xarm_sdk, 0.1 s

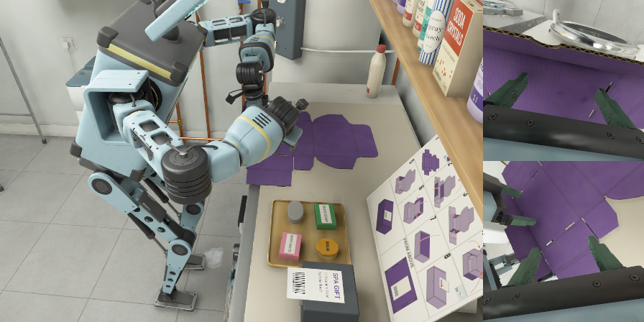R 461 -138 971, -2 61 -79, 88 -36 -30, 77. L 391 67 890, 19 1 -98, 1 100 1, 110. Base. Camera 473 -1098 1631, -11 79 -61, 99 11 -3
right.set_servo_cartesian([461.3, -137.6, 970.6, -159.3, -31.8, 56.8])
right.set_gripper_position(596)
left.set_servo_cartesian([390.7, 66.9, 890.1, 179.3, 11.0, 179.5])
left.set_gripper_position(850)
base.move(0.0, 0.0, 0.0)

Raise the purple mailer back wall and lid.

right.set_servo_cartesian([509.7, -138.0, 962.0, -144.8, -36.1, 42.6])
right.set_gripper_position(620)
left.set_servo_cartesian([380.6, 66.8, 880.9, 179.7, 15.5, 179.6])
base.move(-0.1, 0.0, 0.0)
